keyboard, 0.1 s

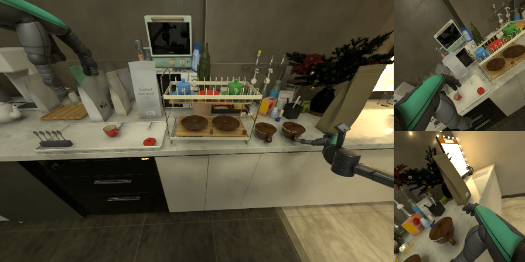R 513 369 463, -15 42 89, 98 -7 20, 96, tips 15 -26 115, 21 120 116, 4 121 117, -12 121 113, -28 117 92. L -247 71 282, -1 98 17, 0 17 -98, 76, tips 15 -1 125, 24 -92 125, 7 -92 125, -10 -40 66, -21 -39 60. Base. Head 0 30. Camera 468, 0 59 81, 100 0 0

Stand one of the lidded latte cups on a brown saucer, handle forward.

R> d2 f2 w1 e1
